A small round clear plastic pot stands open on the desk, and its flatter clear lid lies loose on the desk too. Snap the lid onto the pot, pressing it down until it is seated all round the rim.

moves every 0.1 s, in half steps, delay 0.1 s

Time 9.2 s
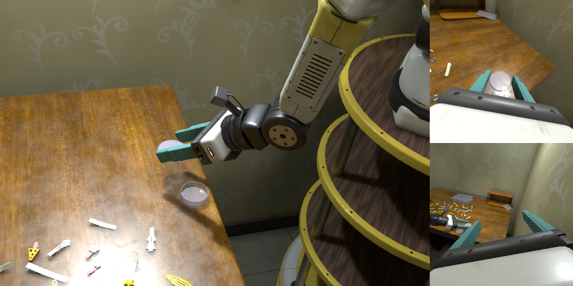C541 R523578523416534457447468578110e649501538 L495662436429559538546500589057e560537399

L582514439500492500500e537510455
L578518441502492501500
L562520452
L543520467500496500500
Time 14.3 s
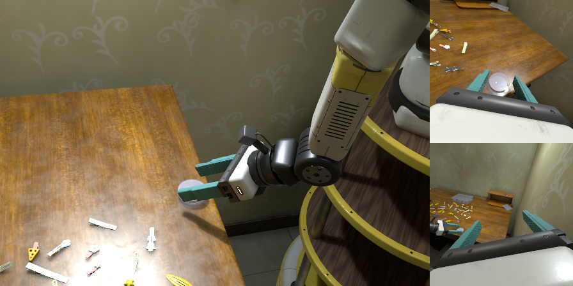C541 R523578523416534457447468579110e649501538 L504673425427560532540500592064e562545389

hold
hold
L502498501
hold
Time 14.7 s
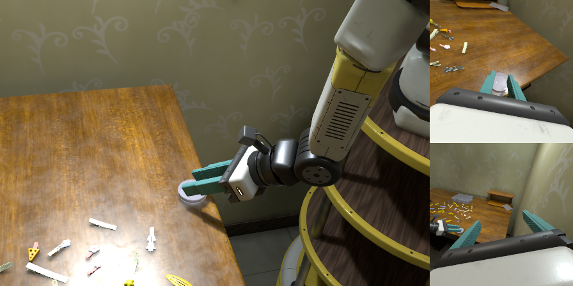C541 R523578523416534457447468579110e649501538 L504673425427560532540500592032e562546389

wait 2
L503502500
L503506500
L502510501
L502512501
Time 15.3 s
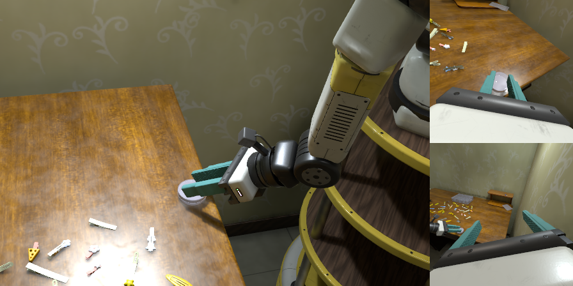C541 R523578523416534457447468579110e649501538 L504674425427560532540500592032e562546389

L503518500
L506520499
L506522499
L506524499
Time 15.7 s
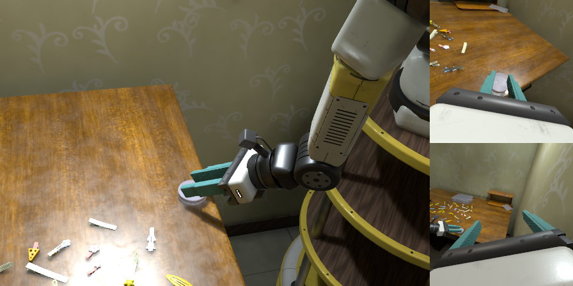C541 R524578523416534457447468579110e649501538 L503674425426558533540500591032e561548388

hold
hold
L506504499
L508482499498498493540
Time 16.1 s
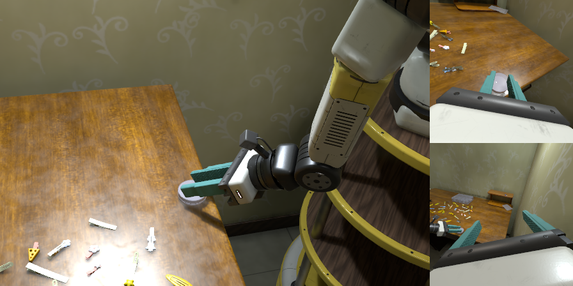C541 R524578523416534457447468579110e649501538 L503674425425558533540500591032e561549387

L514452495498498496540
L529432489498500499540
R506498502 L549424479500500500540
L565426472500500500523
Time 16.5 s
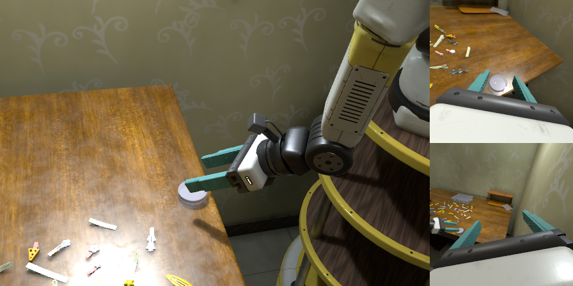C541 R523578523416534457447468579110e649501538 L508664423427560531540500592071e567538392

L573434471e578434520
L572446472
L556464477
L538478484
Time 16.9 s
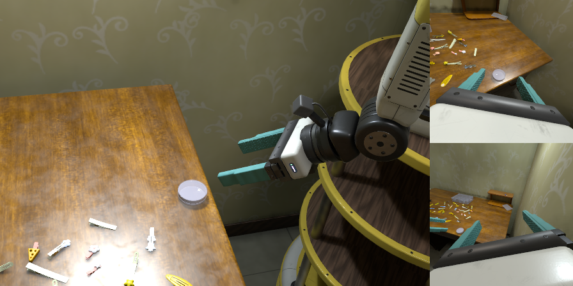C541 R524578523416534457447468579110e649501538 L523651416427560531539501592085e583524397

L520488493
hold
hold
hold
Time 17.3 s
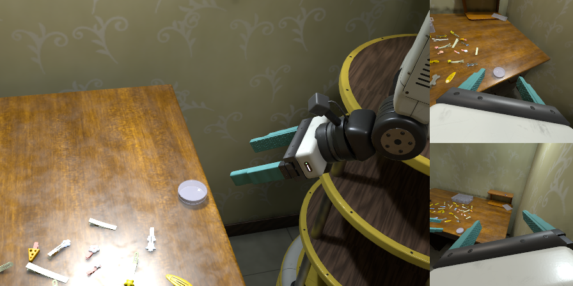C541 R523578523416534457447468579110e649501538 L526649415427560531539500592085e587521398

hold
hold
hold
hold
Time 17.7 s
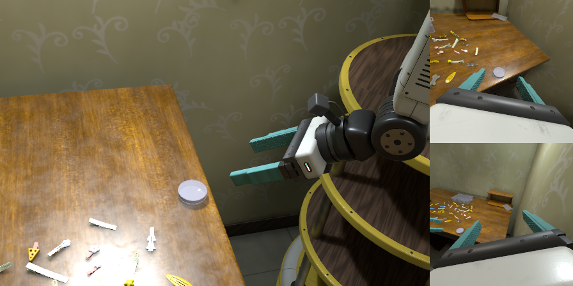C541 R523578523416534457447468579110e649501538 L526649415427560531539500592085e587521398

hold
hold
hold
hold
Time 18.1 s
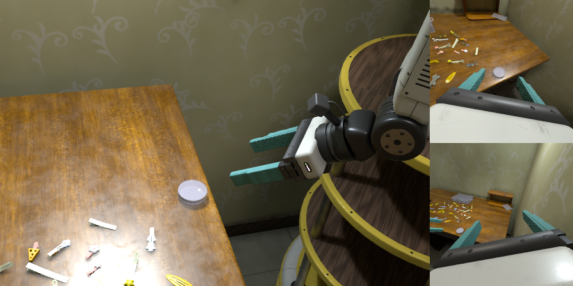C541 R523578523416534457447468579110e649501538 L526649415427560531539500592085e587521398

done
